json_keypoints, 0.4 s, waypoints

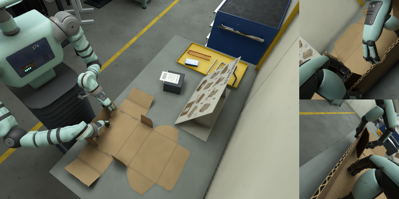R 439 18 834, 0 0 -100, -11 99 0, 66, tips 13 1 105, 18 81 106, 4 79 105. L 396 120 880, 10 1 -100, -99 -14 -10, 23, tips 13 -20 104, 17 -59 105, 3 -52 105. Base. Camera 926 -173 1773, -36 45 -81, 77 64 1
{"right": {"points": [438.9, 17.9, 954.3, 444.0, -24.7, 834.2, 434.3, 61.1, 834.4], "thumb": [12.8, 0.9, 104.8], "index": [17.7, 81.1, 106.0], "middle": [4.0, 78.7, 104.6]}, "left": {"points": [384.5, 118.5, 999.1, 374.8, 117.2, 877.6, 417.1, 123.1, 881.8], "thumb": [12.8, -20.0, 103.8], "index": [17.3, -59.1, 104.7], "middle": [3.3, -51.9, 104.7]}, "base": [0.0, 0.0, 0.000]}

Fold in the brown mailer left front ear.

{"right": {"points": [439.7, 16.3, 946.0, 444.2, -28.1, 826.1, 434.5, 60.0, 825.9], "thumb": [12.8, -0.9, 104.7], "index": [17.7, 80.8, 105.9], "middle": [3.8, 79.6, 105.5]}, "left": {"points": [385.6, 118.3, 999.0, 385.9, 118.4, 878.5, 407.8, 121.5, 880.6], "thumb": [13.1, -27.1, 102.9], "index": [17.3, -54.3, 104.5], "middle": [3.3, -47.0, 104.1]}}
